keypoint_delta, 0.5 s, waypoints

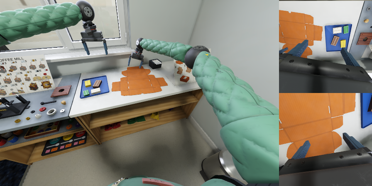R -49 436 869, -30 95 -12, -93 -32 -19, 110. L -283 229 643, 0 100 0, -100 0 -6, 110. Base. Camera 1347, 0 68 73, 100 0 0

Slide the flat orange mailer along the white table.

R498498495504492443501489472 L500500500 B500500500
